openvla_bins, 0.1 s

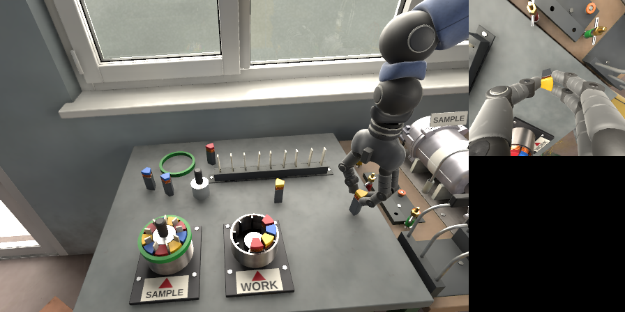R 315 89 679, 4 77 63, 60 49 -63, 16, tips 0 -20 176, 15 18 178, -15 18 178. Base. Camera 593, -4 -77 -63

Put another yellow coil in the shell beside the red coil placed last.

122 116 117 128 120 122 2 128 128 128 128 128 128 128 128 128 128 128 128
